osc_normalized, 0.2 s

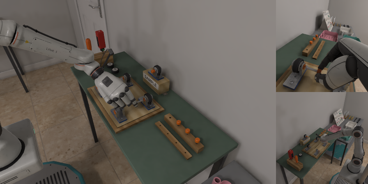R 633 -127 70, 46 -17 -87, -2 -98 18, 2, tips 22 50 176, 23 82 178, 9 64 90, -15 61 79, -31 59 72. Base. Camera 321 -718 665, 39 68 -62, 85 -52 -3

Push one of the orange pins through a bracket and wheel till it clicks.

[0.029, -0.004, 0.001, -0.006, -0.005, 0.020, 1.00, 0.000, 0.000, 0.000, 0.000, 0.000, 0.000, 0.000, 0.000, 0.000, 0.000, 0.000, 0.000, 0.000, 0.000, 0.000, 0.000, 0.000, 0.000]
